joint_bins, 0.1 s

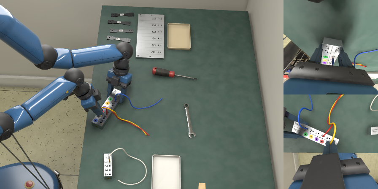R joints -55 27 69 -13 -80 36, 454 226 82, 35 9 -93, 32 -95 2, 4. L joints 27 23 64 16 -102 -131, 491 361 18, -10 -35 -93, 96 -26 0, 50. Torso joints 735. Camera 815 -863 1610, -11 62 -78, 98 19 2

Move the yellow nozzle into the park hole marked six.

129 127 126 128 129 132 1 128 128 128 128 128 128 108 128
